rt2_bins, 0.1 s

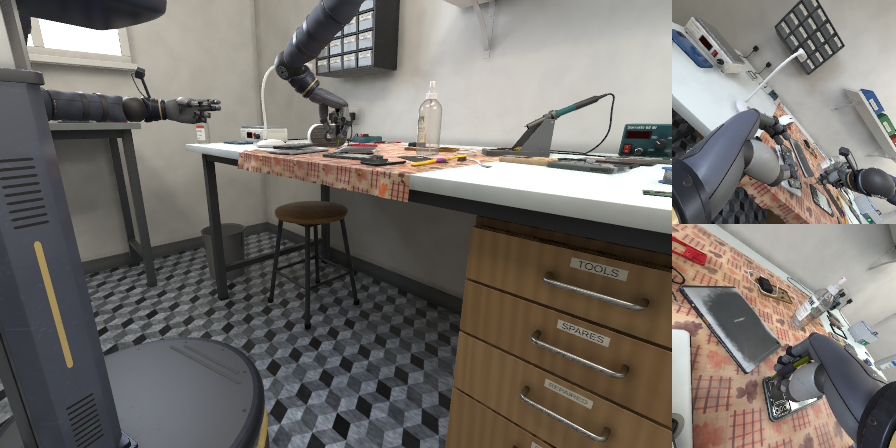R 580 -155 817, 10 -11 -99, 69 -71 15, 2, tips 15 37 124, 24 57 126, 5 51 123, -10 40 62, -21 40 56. L 471 230 904, 29 -96 0, -96 -29 0, 35, tips 15 -22 124, 24 -72 125, 6 -72 125, -10 -40 66, -22 -39 59. Base. Camera -283 -670 856, 82 49 -29, 52 -86 0

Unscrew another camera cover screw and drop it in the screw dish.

0 128 128 130 128 128 128 255 128 128 128 128 128 128 128 128 128 128 128 127 128 128 128 128 128 128 128 128 128 163 128 128 128 128 128 128 128 128 128 128 128 128 128 128 128 128 128 128
